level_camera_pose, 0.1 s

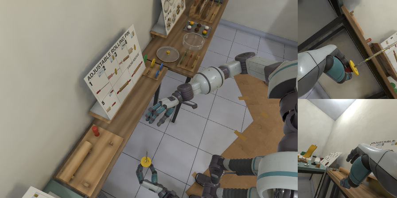R 85 876 444, -55 53 -64, -56 -81 -19, 73, tips 21 11 153, 30 104 154, 6 106 154. L 48 1157 298, -17 -2 98, 98 -1 17, 18, tips 22 -38 153, 29 -74 155, 6 -77 155. Base. Camera 1804, 5 83 55, 100 -6 0
R521719361445553436444419481073t500500500i500500500m500500500 L512789324483498598598499517018t500500500i500500500m500500500 B500500500

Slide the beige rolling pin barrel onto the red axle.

R514714359445562444437425479072t500501500m500499500 L512789324483498598598499517003t503474491i500517494m500508497
